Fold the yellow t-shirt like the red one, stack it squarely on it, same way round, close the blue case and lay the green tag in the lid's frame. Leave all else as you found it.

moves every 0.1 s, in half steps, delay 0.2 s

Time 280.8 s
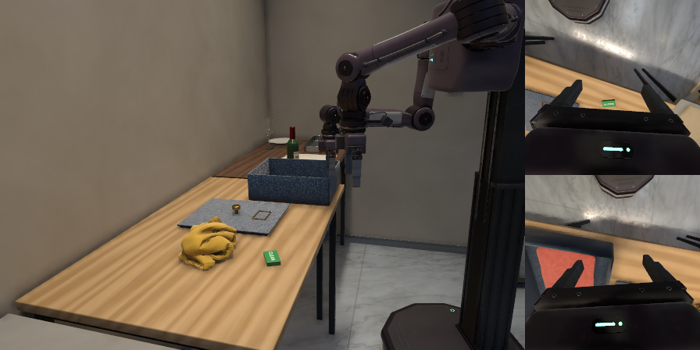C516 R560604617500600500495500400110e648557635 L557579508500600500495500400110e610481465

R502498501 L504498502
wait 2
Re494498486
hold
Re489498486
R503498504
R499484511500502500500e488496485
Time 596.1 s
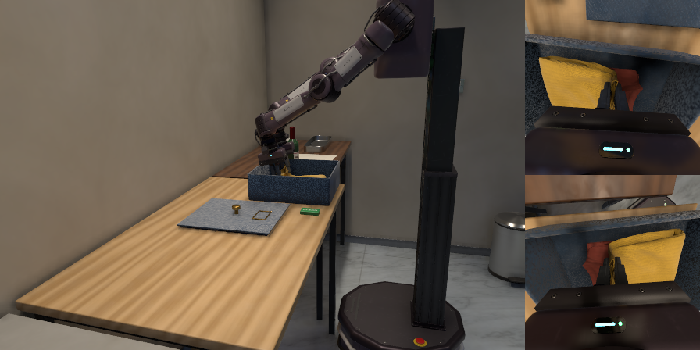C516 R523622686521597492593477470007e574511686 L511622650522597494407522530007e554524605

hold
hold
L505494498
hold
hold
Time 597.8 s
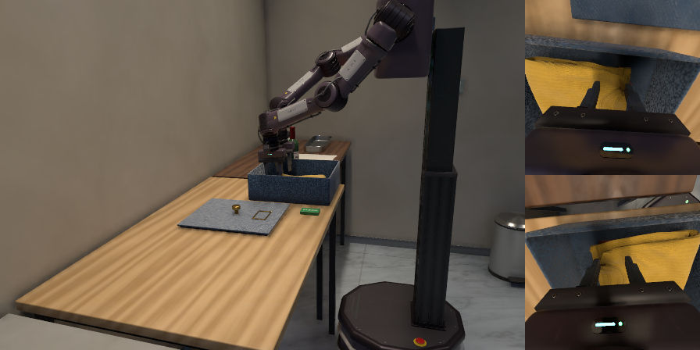C516 R518620688505600498595495469045e572503706 L507620652505600499405505531045e559531596

R484486505503500508500 L484486505503500508500
R484482505503500508500 L484484505503500508500
R489480504501500507500 L487482504503500508500
R493480505502500505500 L492478503502500505500
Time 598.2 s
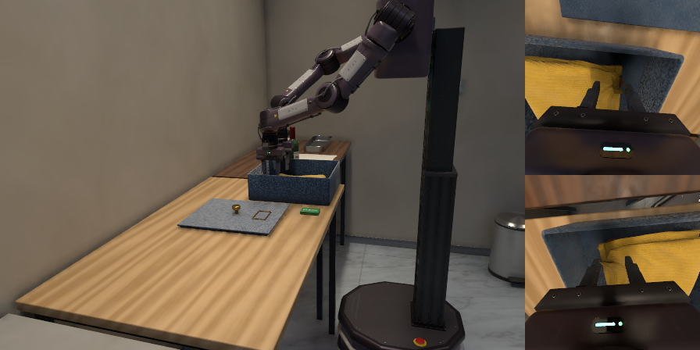C516 R514617689498600500595502469045e572501709 L503618653499600502405498531045e558531594

R497478501 L496476500501500503500
R499474502 L498474499
R501472503 L500472500
R503470499 L500470500
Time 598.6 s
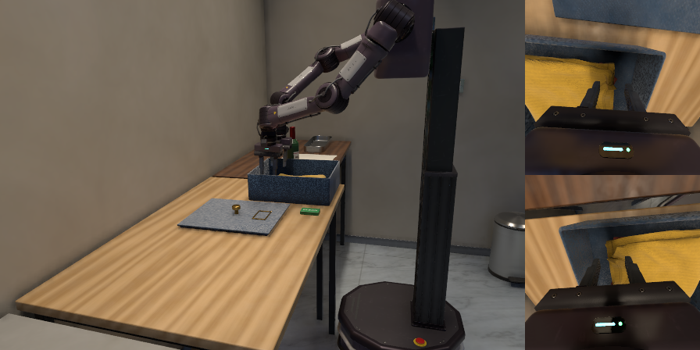C516 R512613690495600500595505469045e572498712 L500613654495600503405495531045e558532593

R502470501 L502470501
R502470501 L503470499
R503472499 L503472499
R503474499 L503474499
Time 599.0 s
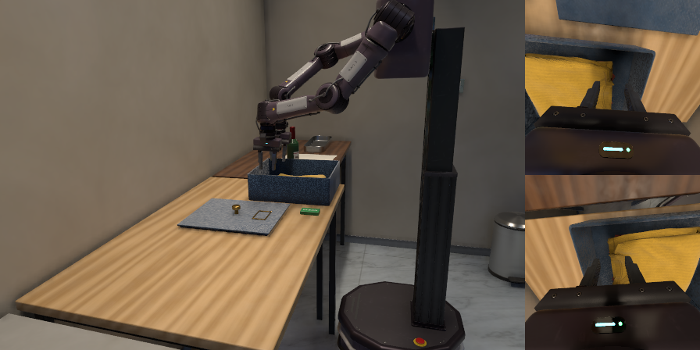C516 R512607690495600500595505469045e572494715 L500607654495600503405495531045e559532593

R504484500 L503484499
hold
hold
hold
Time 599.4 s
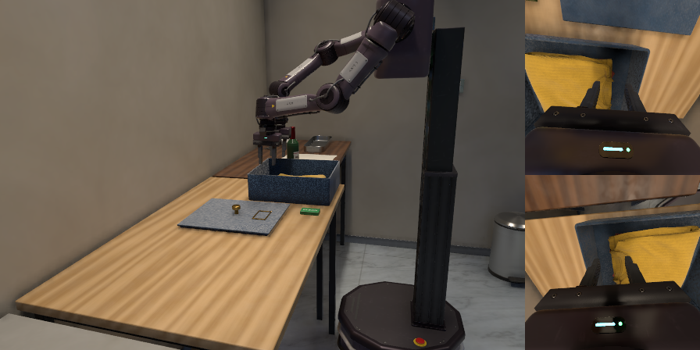C516 R512603690495600500595505469045e572492717 L500603654495600503405495531045e559532594

hold
R503498499
L503498499
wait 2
R507490499 L498492495500500500515
R512482499 L496484489
R514478498502500501500 L496480487498500499500
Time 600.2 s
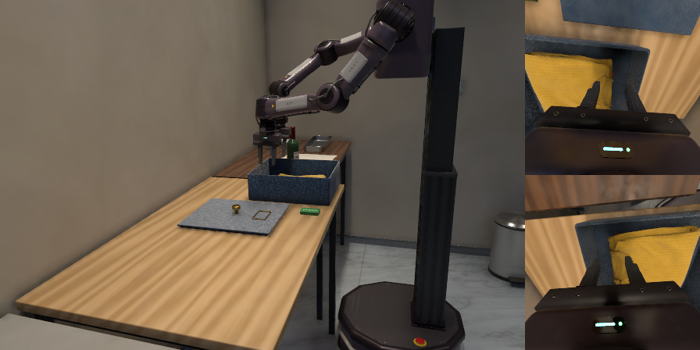C516 R512603690495600500595505469045e572492717 L500603654496600503405495531045e559532594

R514478498 L496482485
R514476498 L494480481499500497500
R516474499 L491478478499500497500
R520474497502500501500 L491478478
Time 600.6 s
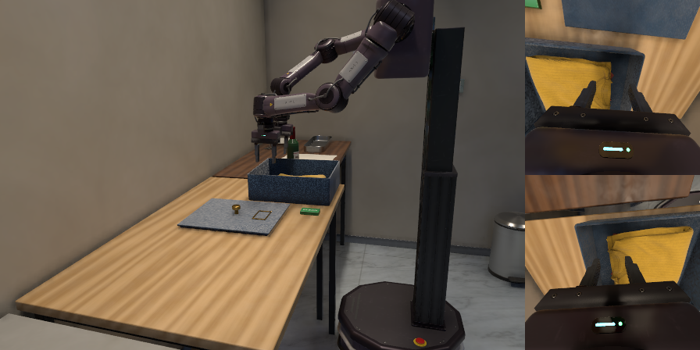C516 R514598690494600501595506469045e574489721 L498600651496600502405496531060e558531594

R521474497 L490478475499500497500e495494506
R523474498 L488478471497500496500e499496511
R523474498 L489480470e500496509
R524474497 L488482467498500499500e498498504
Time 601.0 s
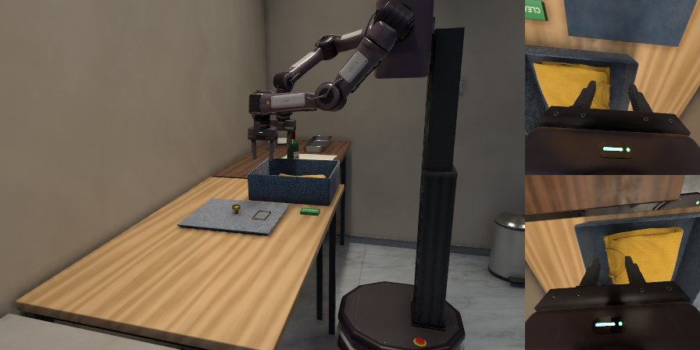C516 R518593689494600502595507470045e575485726 L495595646498600502405498531060e558531595

R526474497501502503500 L484482465498500499500e497498501
R529476497 L481482461e498498499
R529476497 L481484459e496498494
R529476497 L481484454e494498490
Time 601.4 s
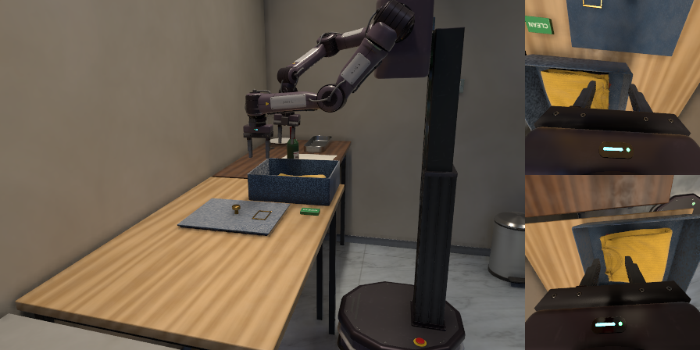C516 R523587689493600502595508469045e578482731 L491592639500600500405500531060e559532596

R531478496 L479484453e489494490
R533478497502500501500 L478486451e490494488
R533478497 L476486450e488494485
R533480497 L477486448e482488482
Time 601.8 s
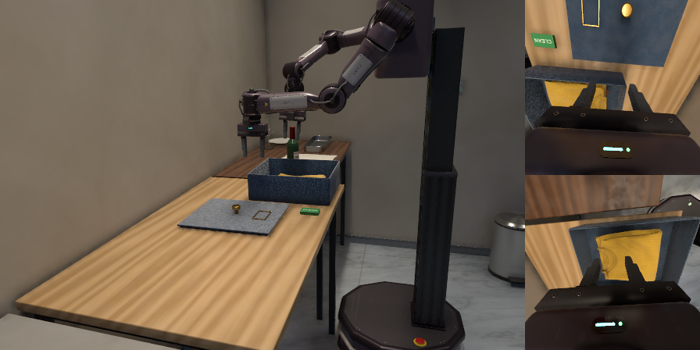C516 R529583688492600503595508469045e581480735 L486589629500600500405500531060e559532594

R534482495499500502500 L477486448500500500500e478486478
R531482496 L477488448
R531484496 L476490450
R530486497 L476492450
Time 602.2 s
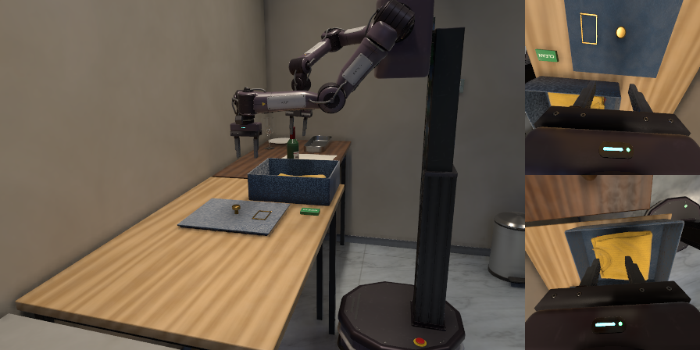C516 R536578687491600503595510469045e584478739 L480586617500600500405500531060e556530590

R530486497502500501500 L478492451
R530488497 L481492453
R529488497 L481492454
R526490497 L482494460
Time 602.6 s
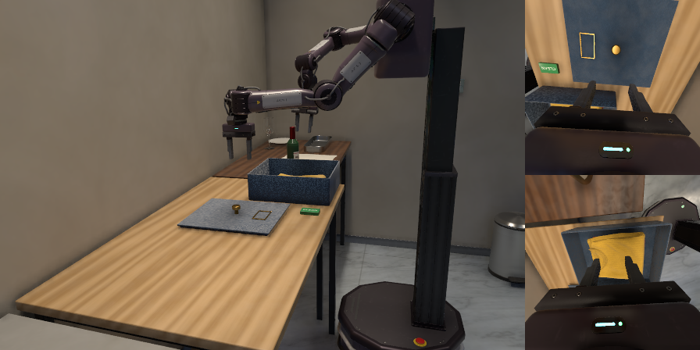C516 R542575687490599504594510469045e587476741 L474585606500600500405500531060e552527585

R523492498 L487496464
R516496499 L493496478
hold
hold
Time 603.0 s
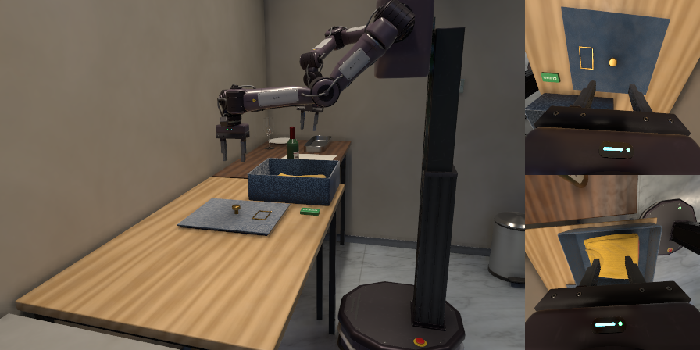C516 R547574686490599504595510469045e588476743 L470585598500600500405500531060e549524580

hold
R502498501499500502500
hold
L505496503
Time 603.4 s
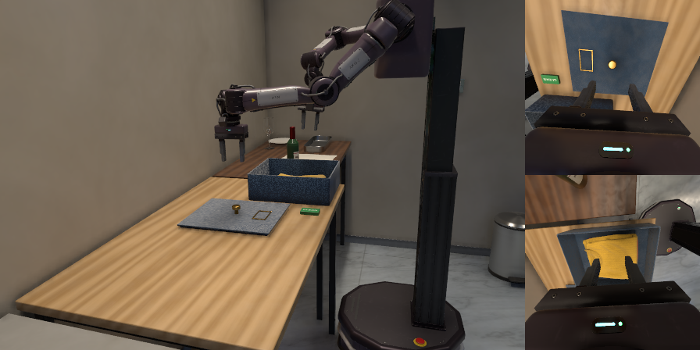C516 R547574686490599503594510469045e588476743 L469585598500600500405500531060e549524580

hold
hold
hold
R519500503
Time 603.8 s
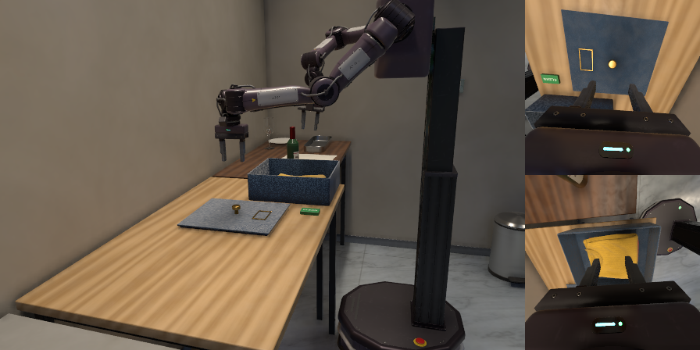C516 R547573686490599503594511469045e589476743 L470585598500600500405500531060e549524580

R535500506
R546498510502500501500
R550498512501498503500
R552500513501498503500
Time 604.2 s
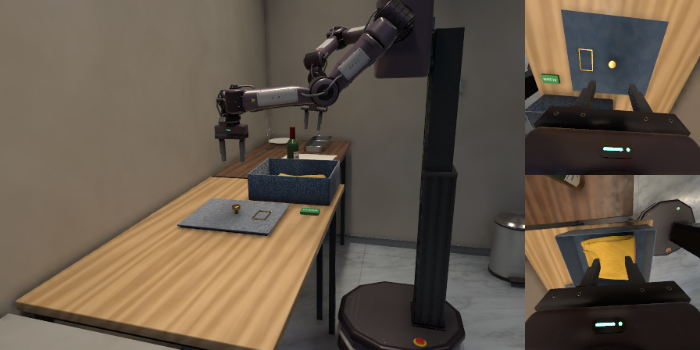C516 R553573688489599504594511469045e592476746 L469585598500600500405500531060e549524580

R555500515501500503500
R558500518
R559500521
R558500523502500501500
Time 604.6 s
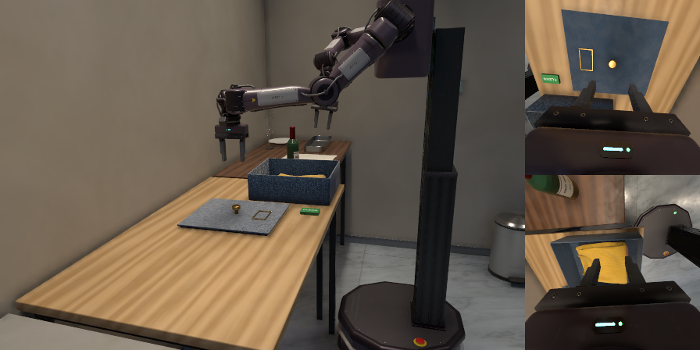C516 R565574691487599504594513470045e600477751 L470585598500600500405500531060e549524580

R557504524
R554506525
R552508526
R547508526
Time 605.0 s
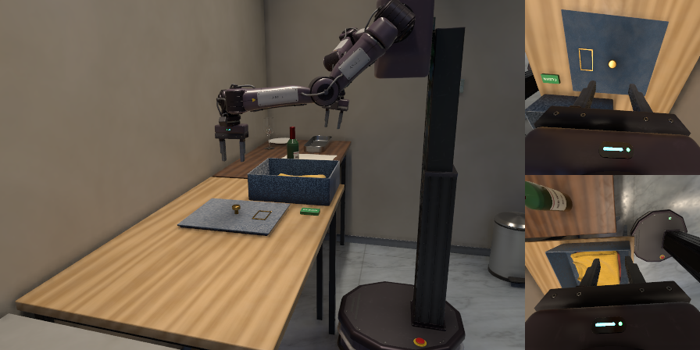C516 R577574696487599505594514470045e611478757 L470585598500600500405500531060e549524580

R544508524
R538510522
R532508521
R519504512
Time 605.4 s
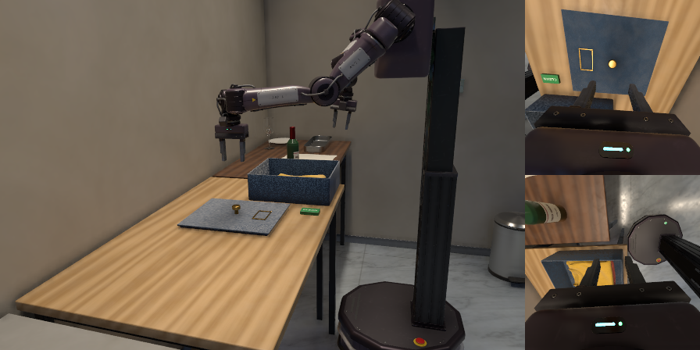C516 R586577702487599505594514470045e624478761 L470585598500600500405500531060e549524580

hold
hold
hold
hold
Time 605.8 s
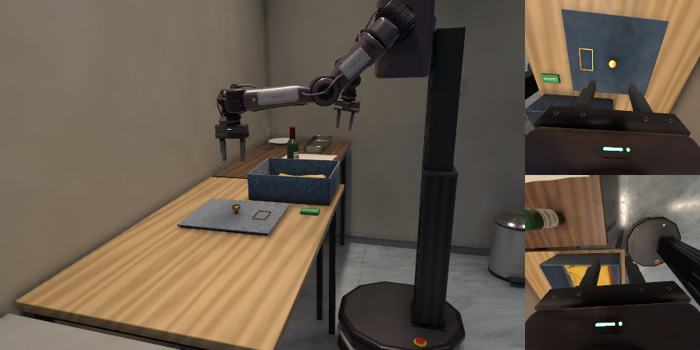C516 R589577704487599505594514470045e628478762 L470585598500600500405500531060e549524580

hold
R503506499e496502500 L504506500e497506501
R503520499e496516500 L504520500e497518501
R503536499e497532501 L504534500e496530498
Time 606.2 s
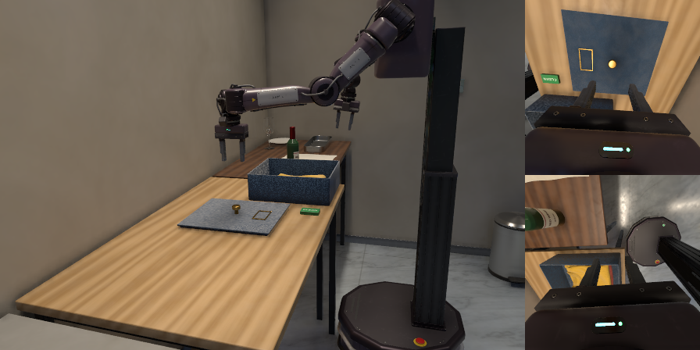C516 R588578704487599505594514470045e628479762 L470585598500600500405500531060e549525580

R501546498e496542500 L503544499e496536496
R500548500e496544500 L503548499e496538496
R502544501e498542499 L504544497e497538496
R503540499e498540499 L504538497e496536498
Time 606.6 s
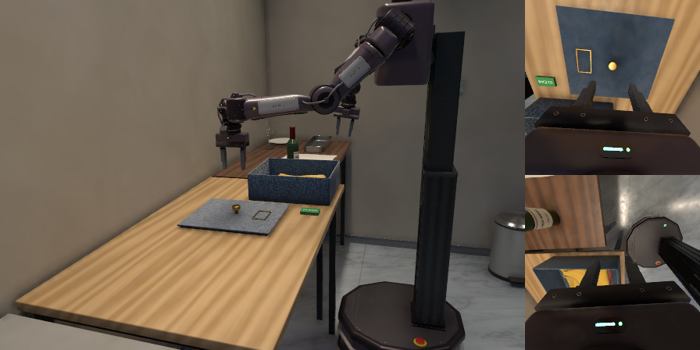C516 R588588704487599505594514470045e628487761 L470595598500600500405500531060e549533580

R503536499e498538499 L503534499e496536500
R503538499e498538499 L503536499e496536500
R503540499e498540499 L503538499e496536500
R501540498e498540499 L503538499e496536500
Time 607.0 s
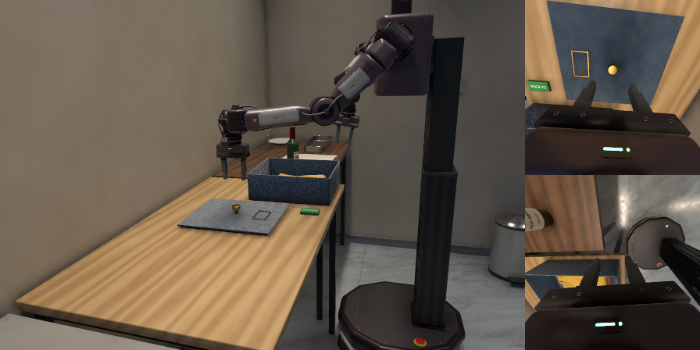C516 R589596704487599505594514470045e628496761 L470604598500600500405500531060e549542580

R501536498e498538499 L503534499e496536500
R501526498e500534500 L504524500e496534504
L504510500e496520504
R503500499 Le496504503
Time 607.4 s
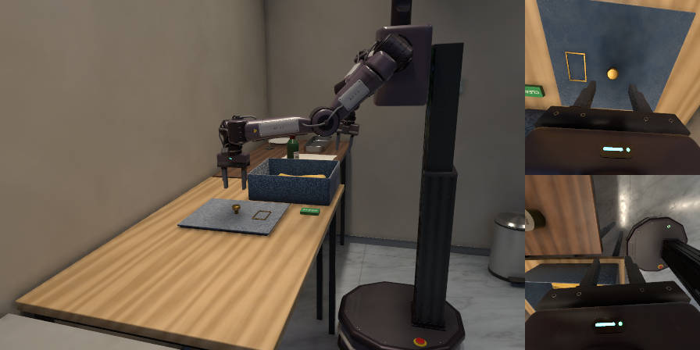C516 R588604704487599505594514470045e628505761 L470612598500600500405500531060e549551580

hold
hold
hold
L503510499
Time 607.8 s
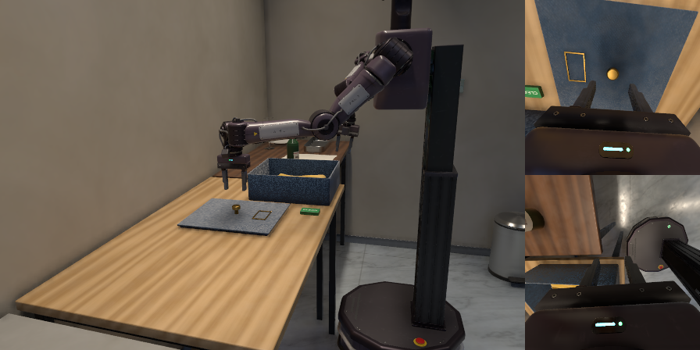C516 R589604704487599505594514470045e628505762 L470612598500600500405500531060e549552580

L503520499
L504528497
L501532498
L501534498
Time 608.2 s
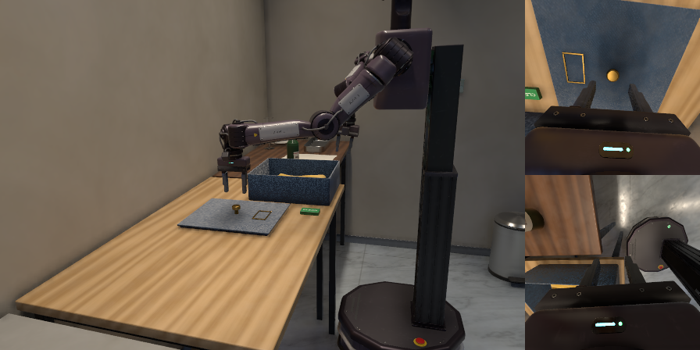C516 R589605704487599505594514470045e628506762 L470616598500600500405500531060e549552579

L501536498
L503538499
L504536497
L503534499
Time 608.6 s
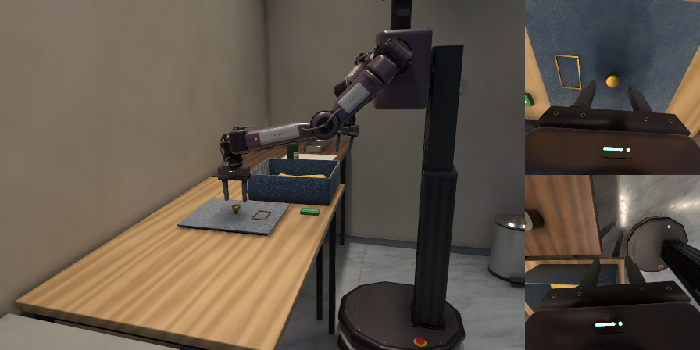C516 R589605704487599505594514470045e628506762 L470625598500600500405500531060e549552577

L503532499
L502526501
L503522499
L503512499
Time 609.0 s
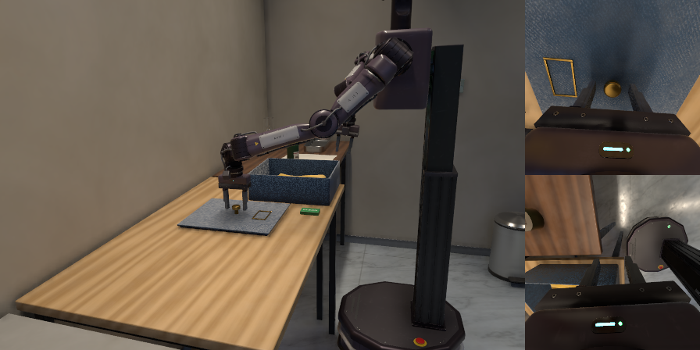C516 R589605704487599505594514470045e628506762 L469632598500600500405500531060e548551576

hold
hold
hold
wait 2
L502498496
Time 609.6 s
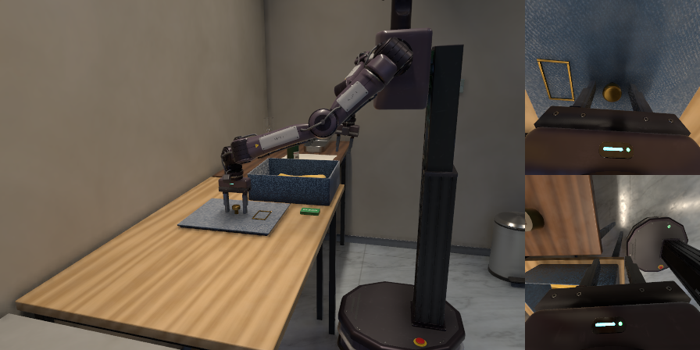C516 R589605704487599505594514470045e628506762 L469634598500600500405500531060e548551577

hold
L503498499
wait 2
L503498499500500500460
L503498499500500500460
L503498499500500500460
hold
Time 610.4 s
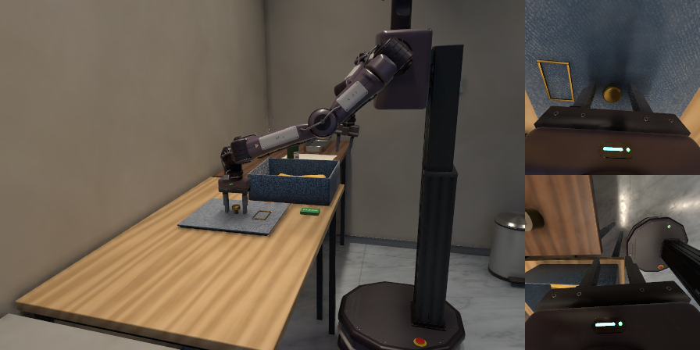C516 R589605704487599505594514470045e628506762 L469634598500600500405500531060e548550577

hold
L503496499500500500460
L503496499500500500468
hold
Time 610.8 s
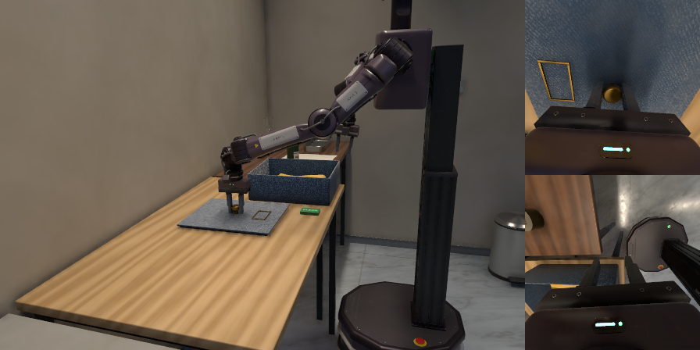C516 R589605704487599505594514470045e628506762 L469634598500600500405500531031e548550577

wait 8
Le502502505
Le512514511
L504496502e520520514
Le520520517
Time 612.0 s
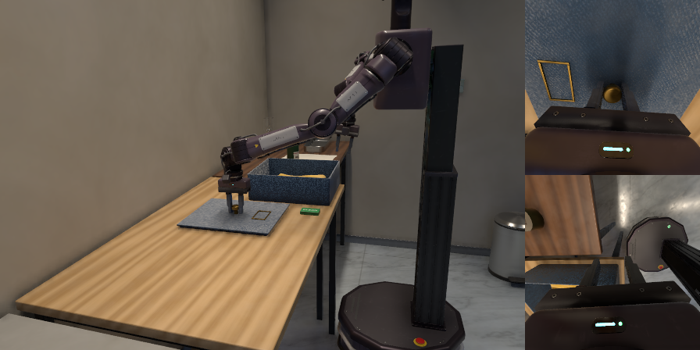C516 R588605704487599505594514470045e628506762 L469634597500600500405500531031e549552577

Le518518518
Le516514517
Le513510518
Le511506519
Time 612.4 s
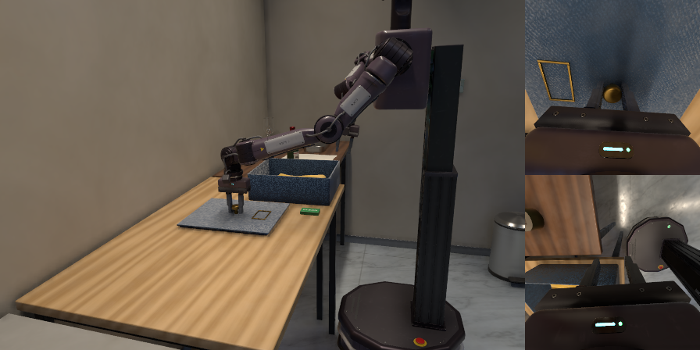C516 R589605704487599505594514470045e628506762 L469634598500600500405500531031e554557581

L503496499e507504517
L503490499e504502513
L504482497
L503476499
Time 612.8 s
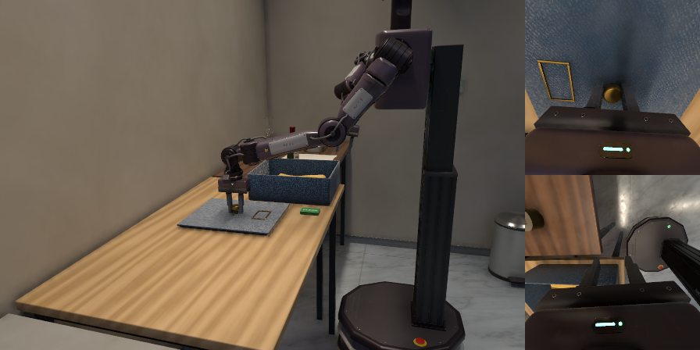C516 R588605704487599505594514470045e628506762 L469634598500600500405500531031e557559584

L503474499
L501472498
L504472497
L503472499
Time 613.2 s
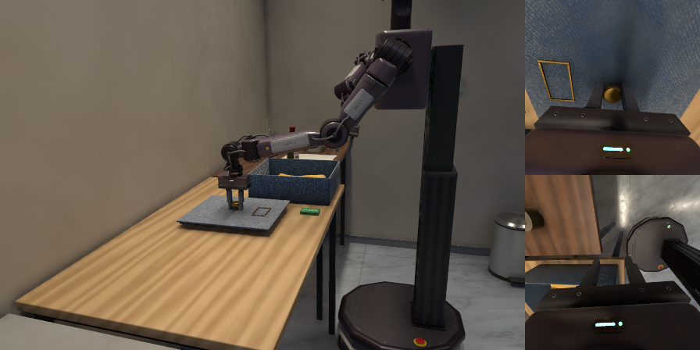C516 R589605704487599505594514470045e628506762 L469629597500600500405500531031e558560584

L503474499
L503472499
L504470497
L504470497
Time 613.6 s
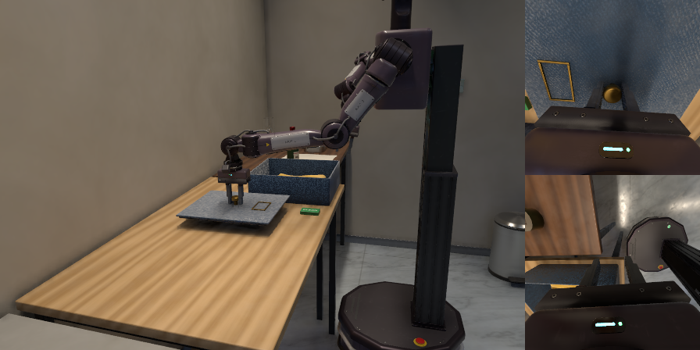C516 R588605704487599505594514470045e628506762 L469624597500600500405500531031e559561585

L503470499
L503470499
L503468499
L504464500
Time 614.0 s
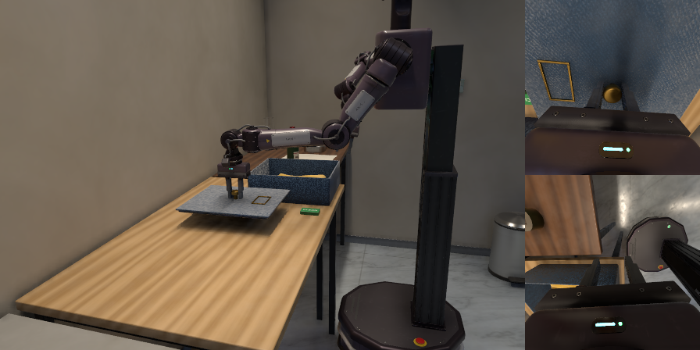C516 R589605704487599505594514470045e628506762 L470618597500600500405500531031e560561585

L506462501
L506462501
L508462502
L510460503
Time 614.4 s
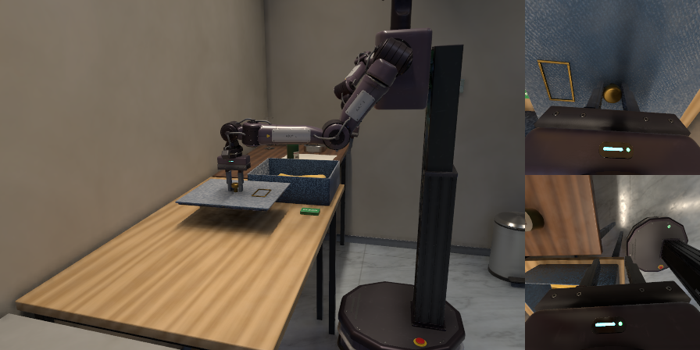C516 R588605704487599505594514470045e628506762 L470611597500600500405500531031e560562586

L509462505
L509466505
L512470504
L513476505
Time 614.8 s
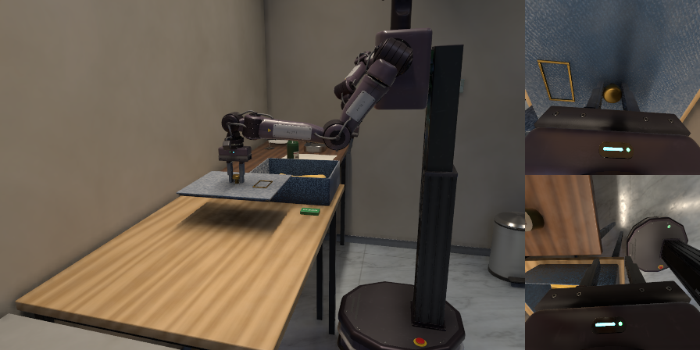C516 R589605704487599505594514470045e628506762 L472603598500600500405500531031e561562587

L512482506
L515486510
L518490514
L522492518
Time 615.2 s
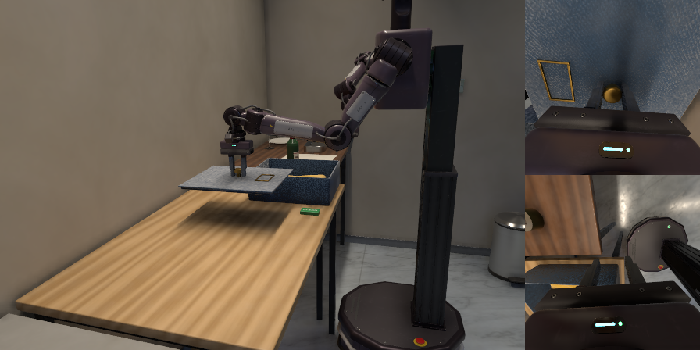C516 R589605704487599505594514470045e628506762 L474599600500600500405500531031e562563588

L524490523
L528492528
L533492532
L536492536
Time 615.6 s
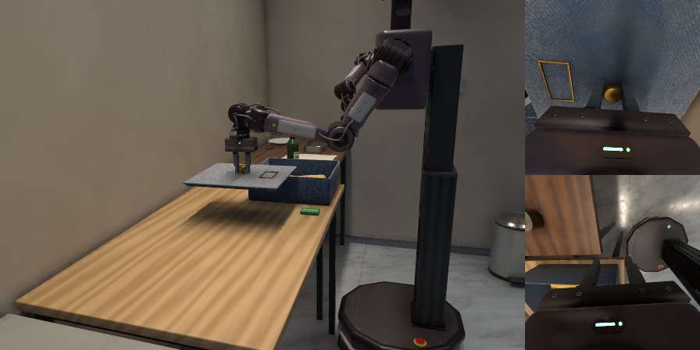C516 R589605704487599505594514470045e628506762 L479597604500600500405500531031e566565590

L537494537
L536494539
L538494540
L540494540
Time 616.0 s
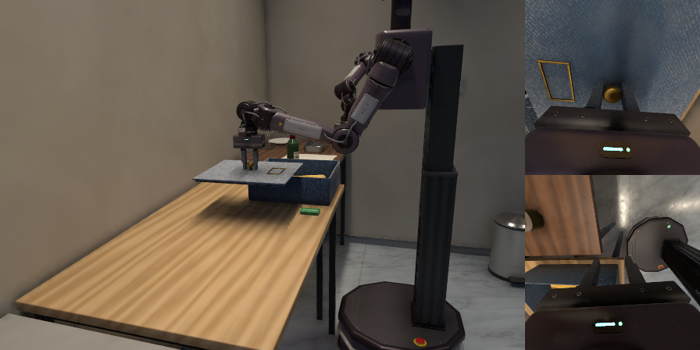C516 R589605704487599505594514470045e628506762 L486596613500600500405500531031e571567592

L540494540
L528496528
L512496511
hold
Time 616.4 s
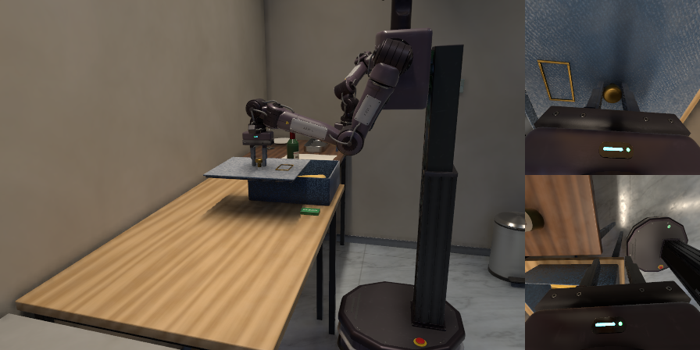C516 R589605704487599505594514470045e628506762 L494596622500600500405500531031e576569594

L501498498
hold
hold
hold
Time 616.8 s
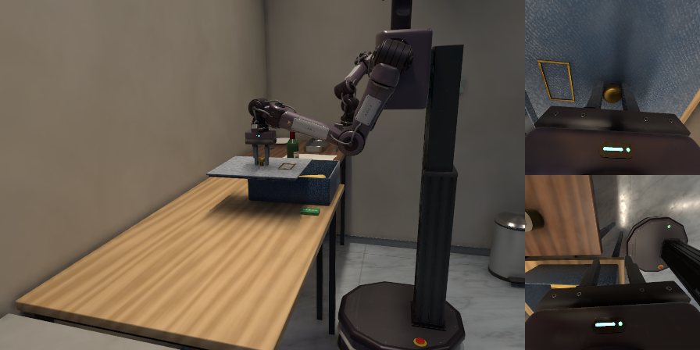C516 R588605704487599505594514470045e628506762 L495596623500600500405500531031e576569594

L500500496
hold
hold
hold
L517496515
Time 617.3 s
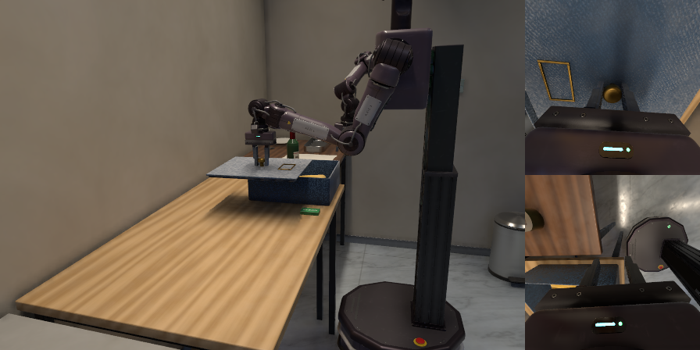C516 R589605704487599505594514470045e628506762 L495596622500600500405500531031e576569594

L531496531
L536496536
L534496535
L533498532
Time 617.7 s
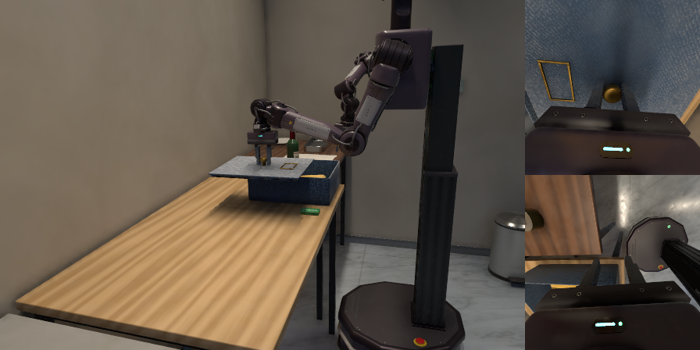C516 R589605704487599505594514470045e628506762 L499596627500600500405500531031e579570595

L533498532
L533496532e509502500
L534498535
L535498533
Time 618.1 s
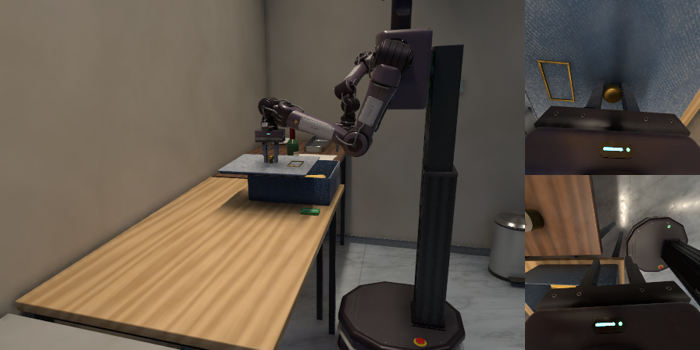C516 R589605704487599505594514470045e628506762 L506596635500600500405500531031e582571595

L534498535
L534498535
L535498533
L532498530
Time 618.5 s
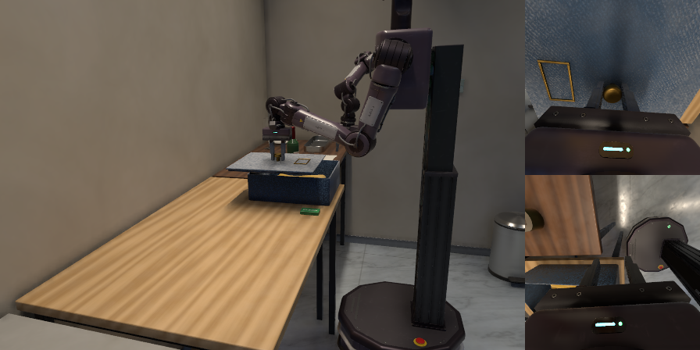C516 R589605704487599505594514470045e628505762 L513596643500600500405500531031e584571596

L530498529
L528498530
L527498527
L526498524
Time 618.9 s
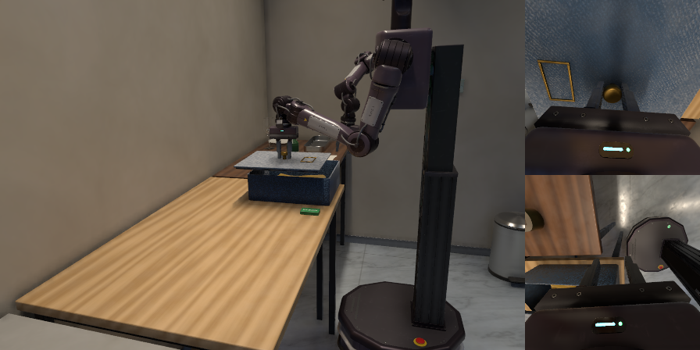C516 R589605704487599505594514470045e628505761 L520596651500600500405500531031e586572597

L524498523
L521498520
L519498516
L517498515
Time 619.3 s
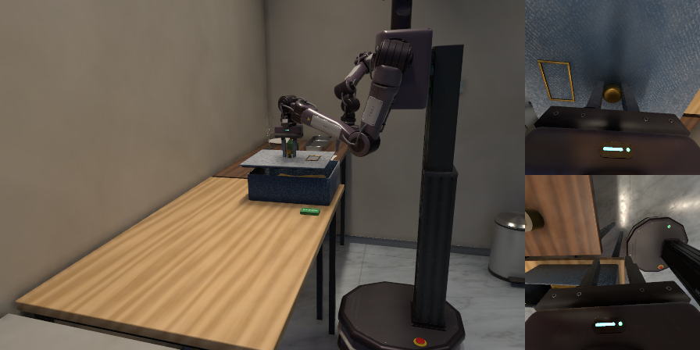C516 R589605704487599505594514470045e628505761 L525597657500600500405500531031e587572598

L514498512
L512498508
L510500507e494500499
L508500506e491500495
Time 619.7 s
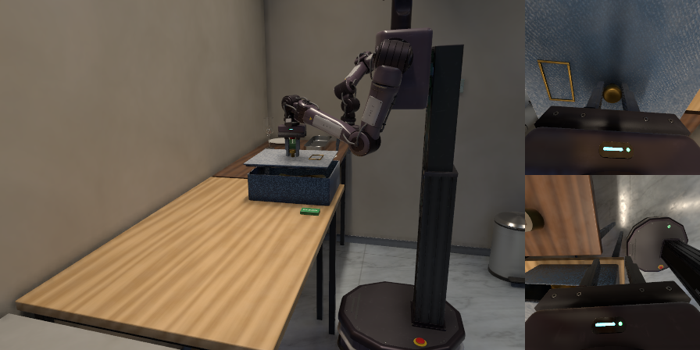C516 R589605704487599505594514470045e628505761 L528597660500600500405500531031e588572599

L505500503e492498498
L505500503
L505502503
L505504503
